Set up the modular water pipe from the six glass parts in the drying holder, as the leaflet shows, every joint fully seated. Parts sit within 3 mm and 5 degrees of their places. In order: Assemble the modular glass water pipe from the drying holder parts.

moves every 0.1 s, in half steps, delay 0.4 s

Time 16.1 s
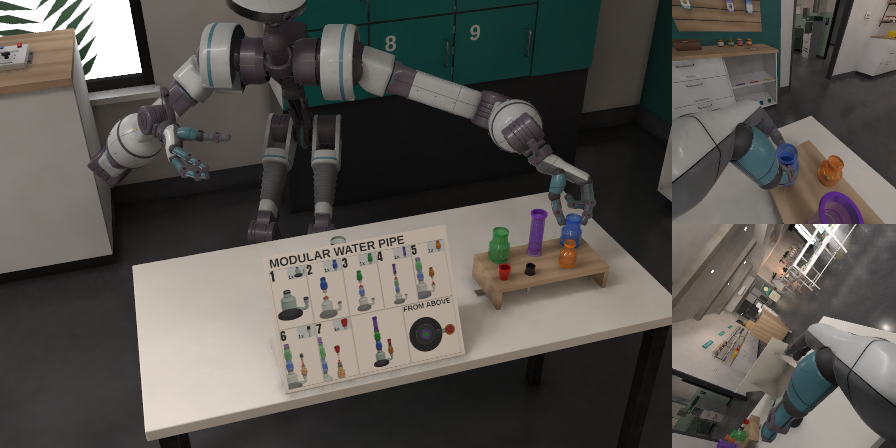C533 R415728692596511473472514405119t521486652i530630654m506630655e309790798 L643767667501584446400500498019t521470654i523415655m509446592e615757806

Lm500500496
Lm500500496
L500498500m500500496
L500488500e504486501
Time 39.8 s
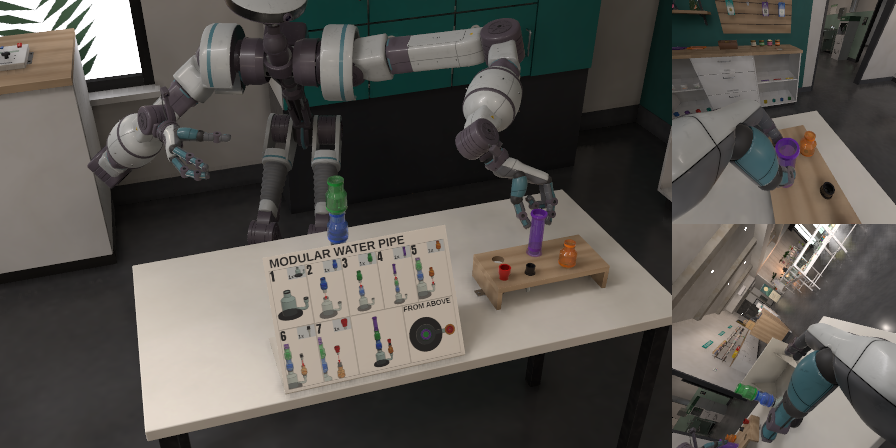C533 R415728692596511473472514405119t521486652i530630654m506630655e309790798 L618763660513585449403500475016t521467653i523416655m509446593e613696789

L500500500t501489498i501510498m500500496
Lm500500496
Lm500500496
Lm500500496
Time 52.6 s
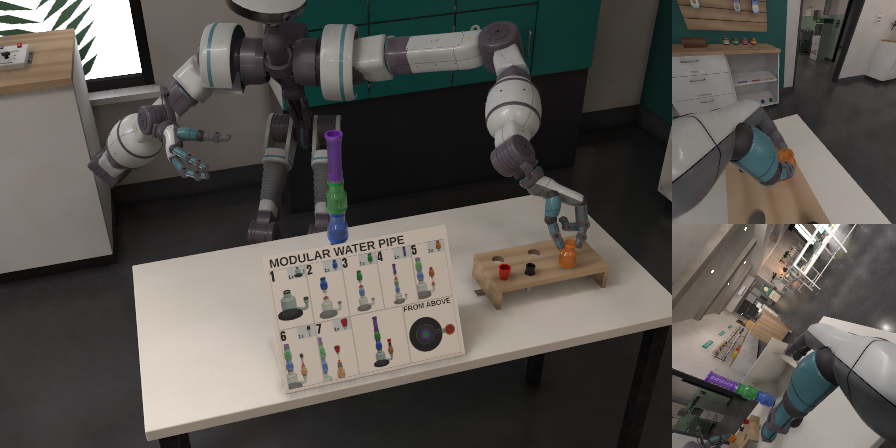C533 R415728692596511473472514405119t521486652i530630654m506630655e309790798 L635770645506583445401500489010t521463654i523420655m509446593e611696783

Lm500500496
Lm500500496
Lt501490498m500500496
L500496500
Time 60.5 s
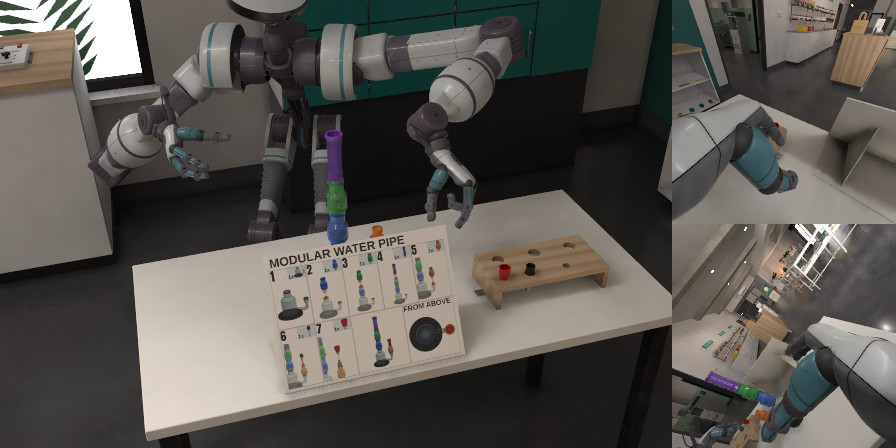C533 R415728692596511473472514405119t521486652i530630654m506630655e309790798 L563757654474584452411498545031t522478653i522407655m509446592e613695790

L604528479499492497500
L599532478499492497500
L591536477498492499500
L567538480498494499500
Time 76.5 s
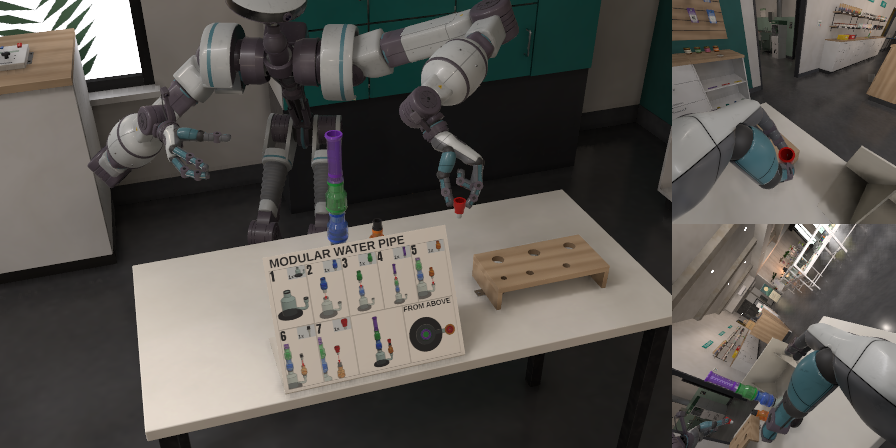C533 R415728692596511473472514405119t521486652i530630654m506630655e309790798 L563740654489583446402501521012t521464653i523420655m509445579e604675783

L393500522502510501500
L395512506502512501500
L409528481502510501500
L428538463502508501500
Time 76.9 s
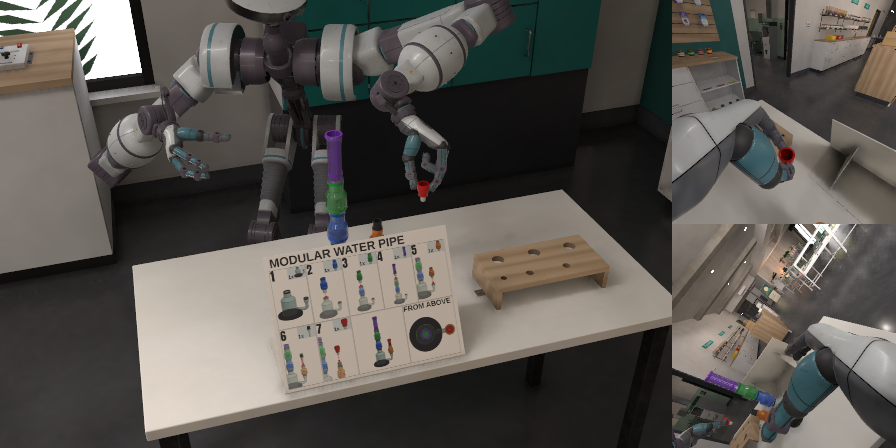C533 R415728692596511473472514405119t521486652i530630654m506630655e309790798 L544735662486584447404501527012t521464653i523420655m509445579e601669782

L455536460502506501500
L478524468
L494512484
hold
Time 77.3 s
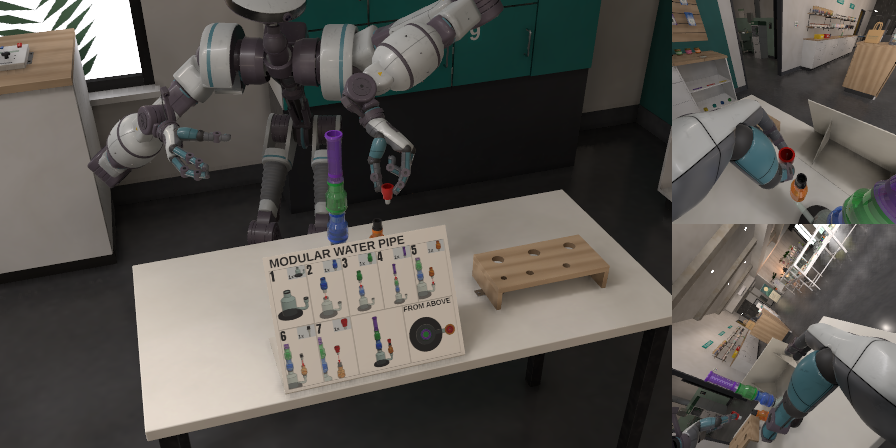C533 R415728692596511473472514405119t521486652i530630654m506630655e309790798 L521740661482584449406501534012t521464653i523420655m509445579e587659768

hold
hold
L498504499499502502500
L498508499498502503500
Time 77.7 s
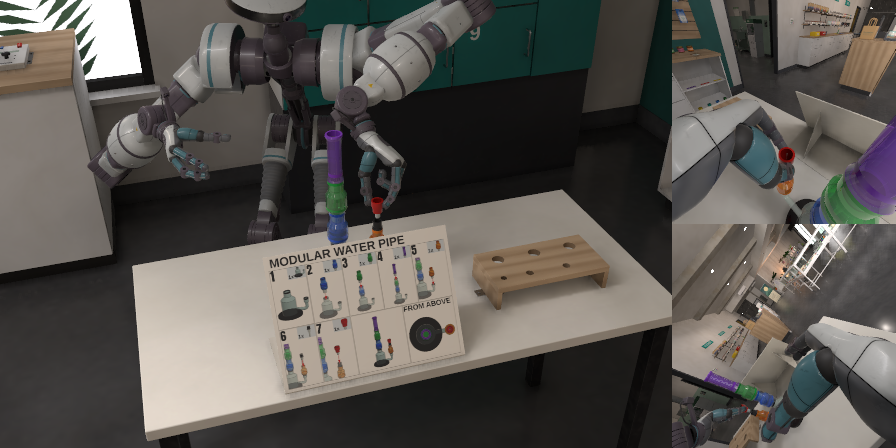C533 R415728692596511473472514405119t521486652i530630654m506630655e309790798 L519743656481584450406500535012t521464653i523420655m509445579e583659763

L500510500
L502510501
L500512500
L500512500
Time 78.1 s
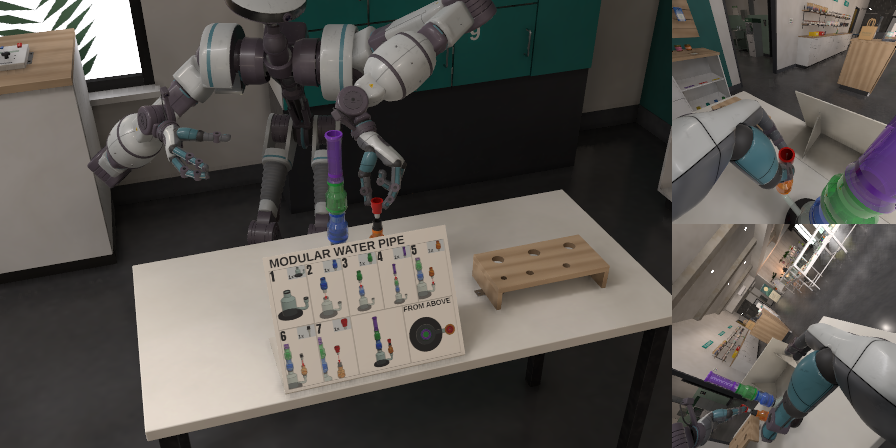C533 R415728692596511473472514405119t521486652i530630654m506630655e309790798 L518744656480584449407499536012t521464653i523420655m509445579e584660763

L500514500
L500516500
L500518500
L500516500
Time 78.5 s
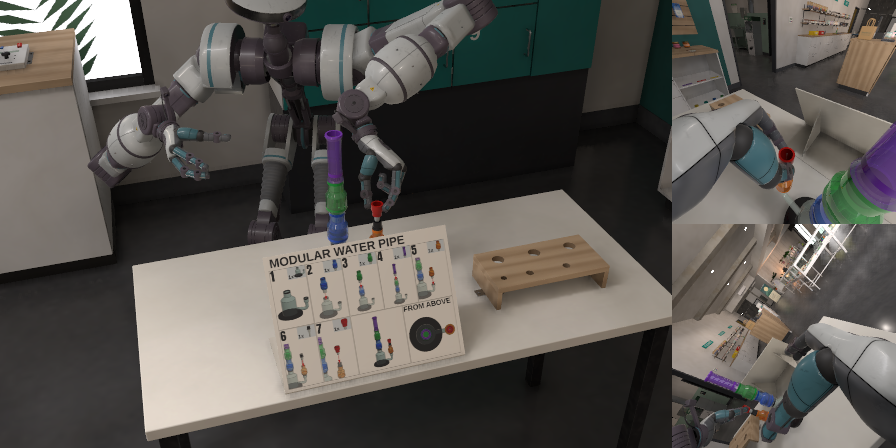C533 R415728692596511473472514405119t521486652i530630654m506630655e309790798 L518746656480583449407499536012t521464653i523420655m509445579e584661763

hold
hold
hold
hold
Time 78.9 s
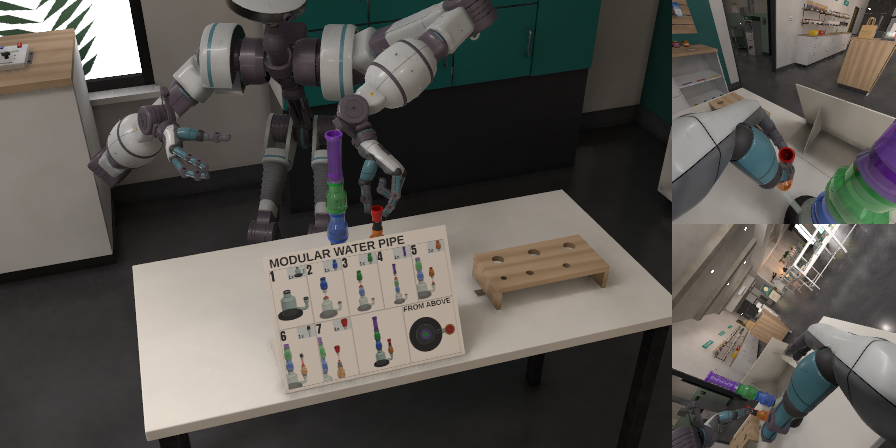C533 R415728692596511473472514405119t521486652i530630654m506630655e309790798 L518750656480584449407499536012t521464653i523420655m509445579e584662761

L500500500t501495499i501505499
L500498500t499500500i500501500
Lt500501500i500499500
Lt500501500
Li500499500
Lt501501500i500499500
Lt500505500i499495500m500500501
Lt500509500i498491500m500501506
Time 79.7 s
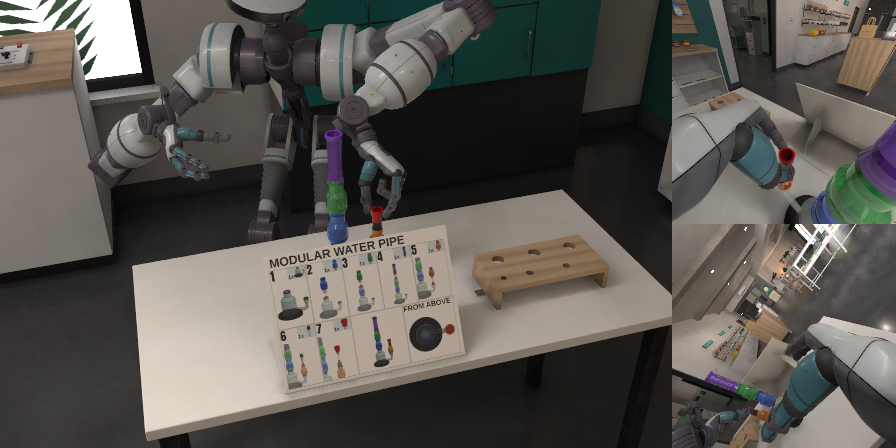C533 R415728692596511473472514405119t521486652i530630654m506630655e309790798 L518750656480584449407499536014t521466653i523419655m509445579e584662761

Lt500511500i498489500m500502509
Lt500509500i499491500m500501509
Lm500500507
Lm500499505
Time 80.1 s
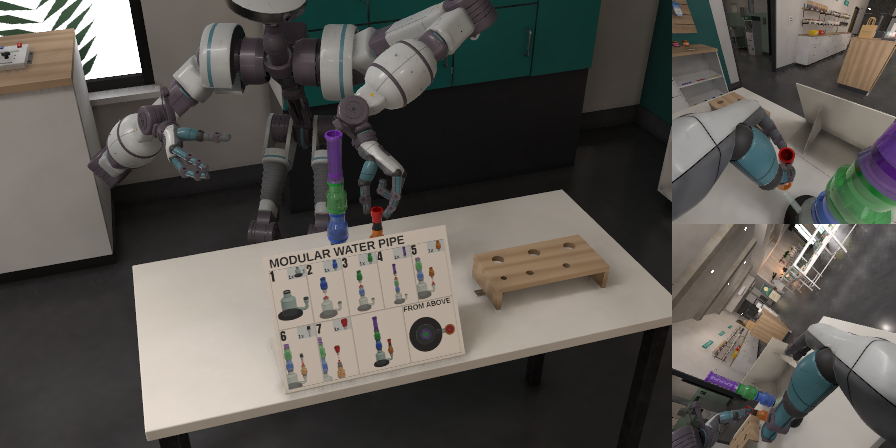C533 R415728692596511473472514405119t521486652i530630654m506630655e309790798 L518750656480583449407499536021t521470653i522414655m508445581e584662761

hold
L502496501
L503484509t500504500i500496500
L508468517t500507500i500493500
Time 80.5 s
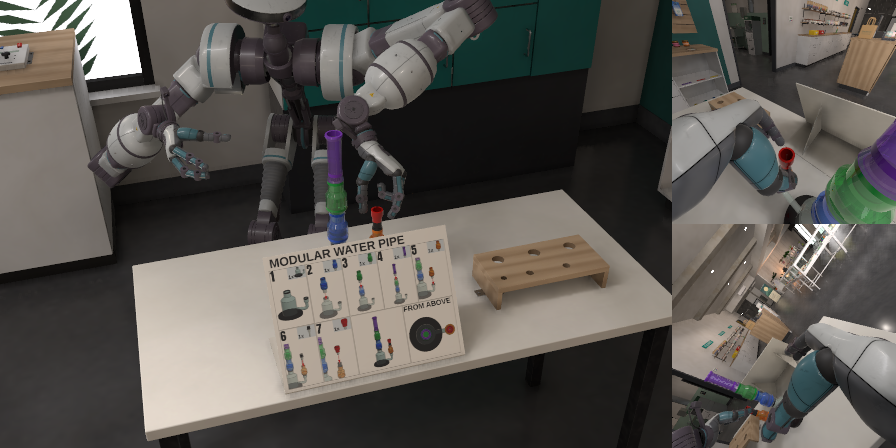C533 R415728692596511473472514405119t521486652i530630654m506630655e309790798 L518750656480583449407499536033t521479653i521405655m509446590e584662761

L510448524t500510500i500490500
L511434529t500510500i500490500
L514422536
L515414542
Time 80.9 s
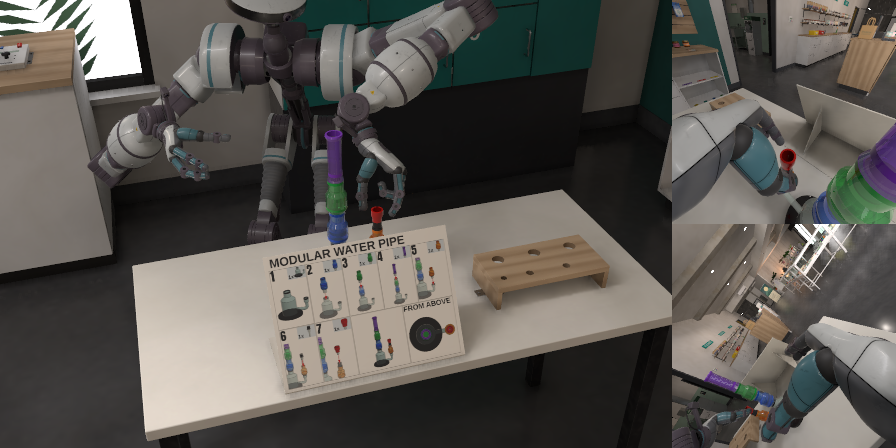C533 R415728692596511473472514405119t521486652i530630654m506630655e309790798 L519746658480583449407499536038t521482653i521401655m509446593e586661764

L517412546
L517412546
L519412547
L519414547
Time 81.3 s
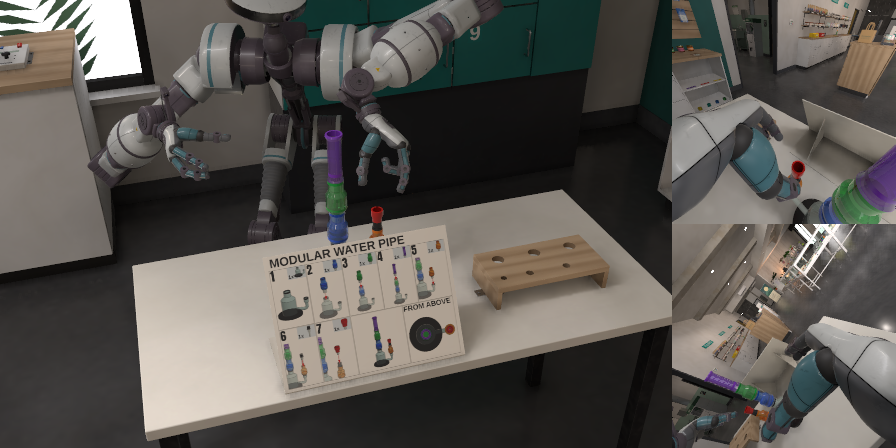C533 R415728692596511473472514405119t521486652i530630654m506630655e309790798 L522732664480583449407499536052t521491653i521392655m509446593e590659772

L519418547
L517426543
L512440535
L509458526
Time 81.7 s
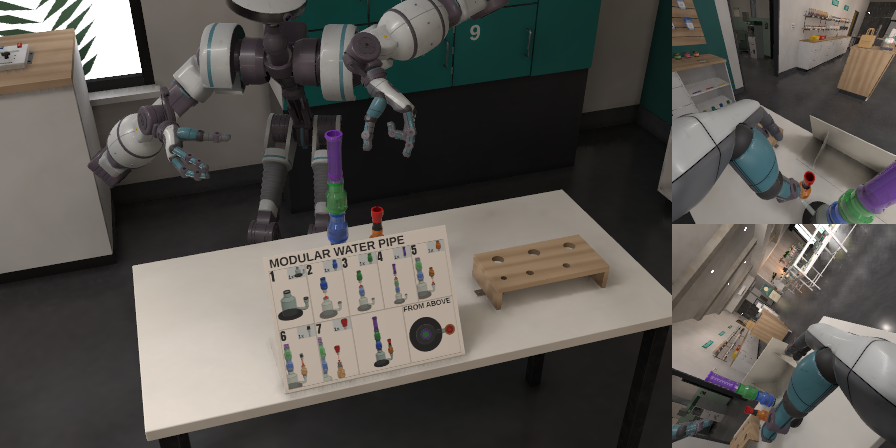C533 R415728692596511473472514405119t521486652i530630654m506630655e309790798 L526711676480583448407499536053t521492653i521392655m509446593e598659789

L505480511
hold
L500500500
L500500500
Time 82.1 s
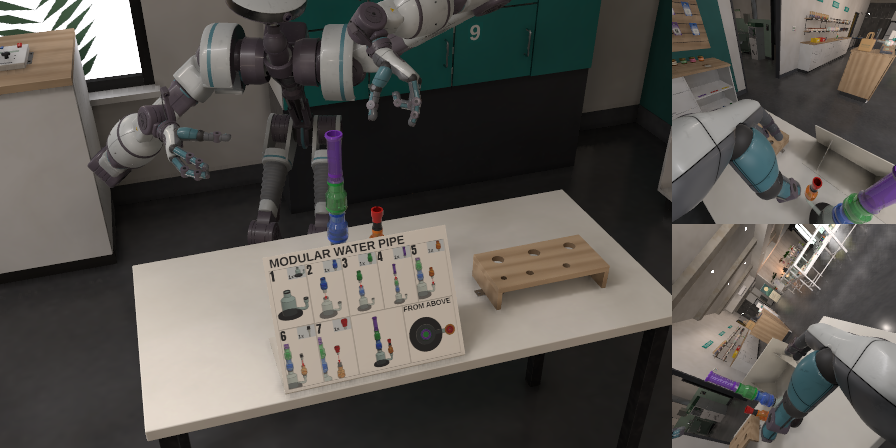C533 R415728692596511473472514405119t521486652i530630654m506630655e309790798 L529699683479583448407499536053t521492653i521392655m509446593e600659796

hold
hold
hold
hold
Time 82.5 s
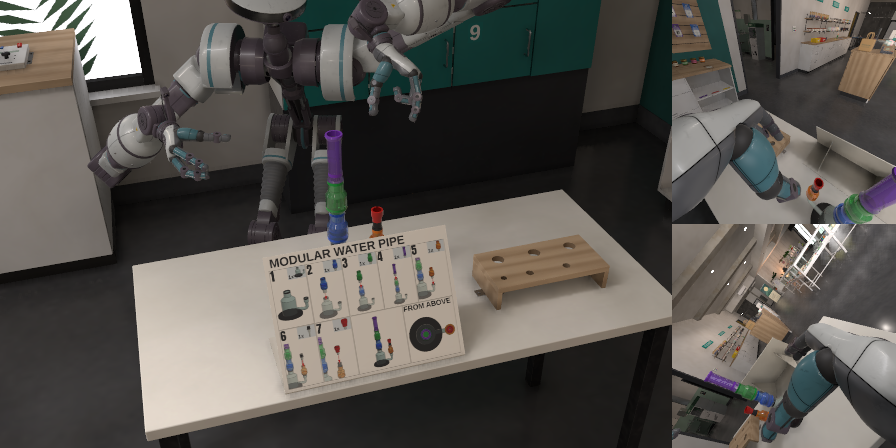C533 R415728692596511473472514405119t521486652i530630654m506630655e309790798 L529697684480583449407499536053t521492653i521392655m509446593e601659797

hold
hold
hold
hold
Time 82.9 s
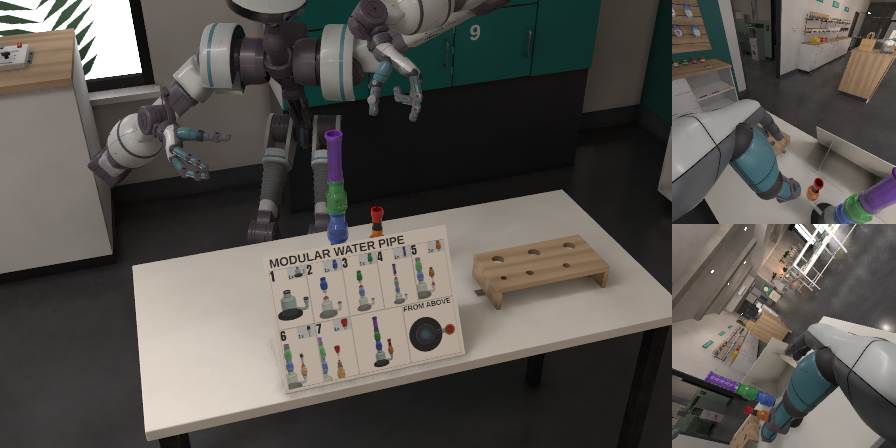C533 R415728692596511473472514405119t521486652i530630654m506630655e309790798 L529697684480584449407499536053t521492653i521392655m509446593e601659797

hold
hold
hold
hold
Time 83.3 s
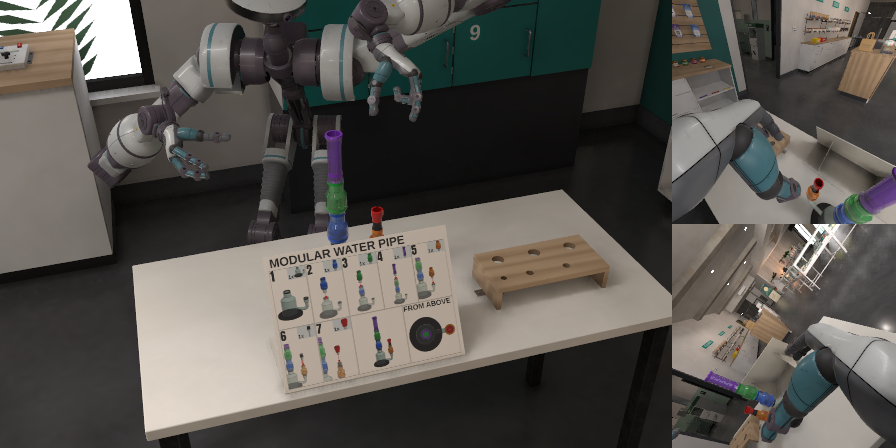C533 R415728692596511473472514405119t521486652i530630654m506630655e309790798 L529697684480584449407499536053t521492653i521392655m509446593e601659797

done
